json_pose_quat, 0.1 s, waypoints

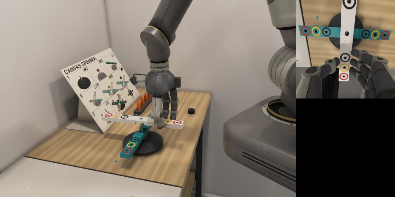R 415 130 118, 1 -2 -100, 54 -84 3, 26, tips 0 -28 175, 30 23 178, 0 22 178, -30 22 178. Base. Camera -157 606 508, 74 -55 -39, -61 -79 -6
{"arm": {"position": [0.415, 0.130, 0.118], "rotation": [0.014, 0.960, 0.279, 0.003], "gripper": 0.026, "thumb": [0.000, -0.028, 0.175], "index": [0.030, 0.023, 0.178], "middle": [0.000, 0.022, 0.178], "ring": [-0.030, 0.022, 0.178]}, "base": [0.000, 0.000, 0.000]}

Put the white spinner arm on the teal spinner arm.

{"arm": {"position": [0.416, 0.129, 0.109], "rotation": [0.012, 0.960, 0.278, 0.004], "gripper": 0.012, "thumb": [0.000, -0.008, 0.169], "index": [0.030, 0.013, 0.175], "middle": [0.000, 0.013, 0.175], "ring": [-0.030, 0.011, 0.175]}}
